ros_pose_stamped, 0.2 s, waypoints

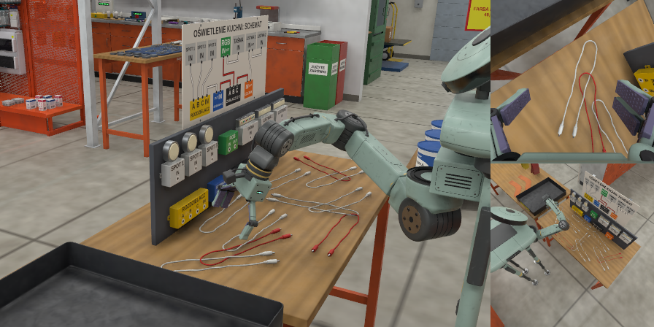R 672 187 151, 39 13 -91, 79 -56 26, 120. Base. Camera 118 1287 729, 40 -86 -32, -90 -44 3
pose: {position: {x: 0.6724, y: 0.1865, z: 0.1512}, orientation: {x: 0.858, y: 0.469, z: 0.205, w: 0.039}}
gripper: {position: 0.1199}
base: {forward: 0.0000, left: 0.0000, turn_left: 0.000}

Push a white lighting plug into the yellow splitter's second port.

pose: {position: {x: 0.6667, y: 0.1252, z: 0.1269}, orientation: {x: 0.906, y: 0.411, z: 0.090, w: 0.042}}
gripper: {position: 0.1200}
base: {forward: -0.0001, left: -0.0001, turn_left: 0.000}
